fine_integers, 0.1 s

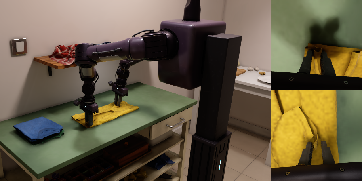R 626 -121 809, 10 14 -99, 99 -1 10, 20. L 534 187 804, 1 0 -100, 100 -1 1, 20. Base. Camera -581 1054 1492, 63 -70 -33, -74 -68 4
62625,-12069,80922,-22000,-21942,-2643,1960,53372,18682,80415,22245,22102,135,1958,0,0,0

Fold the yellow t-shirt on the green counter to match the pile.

62885,-12104,81007,-22190,-21985,-3091,2260,53557,18724,80421,22087,21946,371,2258,9,-1,-1
